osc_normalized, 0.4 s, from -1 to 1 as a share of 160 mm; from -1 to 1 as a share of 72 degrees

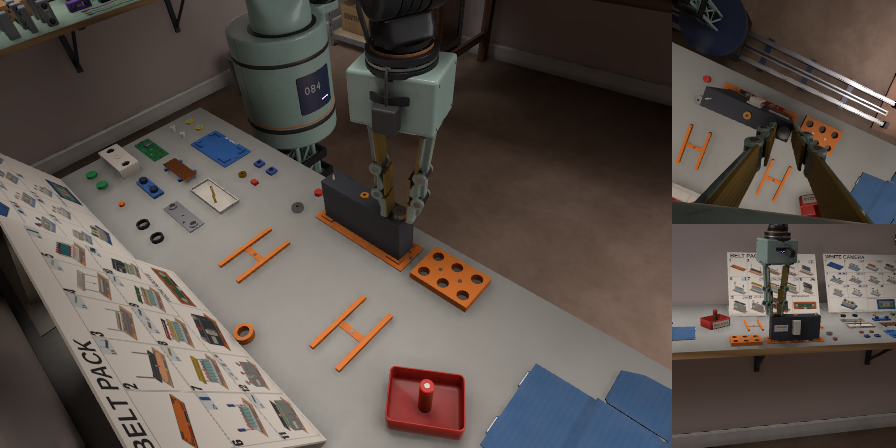R 729 -348 122, 0 0 -100, 96 29 0, 31. Base. Camera 1051 -761 606, -54 46 -71, 71 70 -9

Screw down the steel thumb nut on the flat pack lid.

[-0.002, -0.001, 0.000, 0.000, 0.000, 0.291, 0.64, 0.000, 0.000, 0.000]
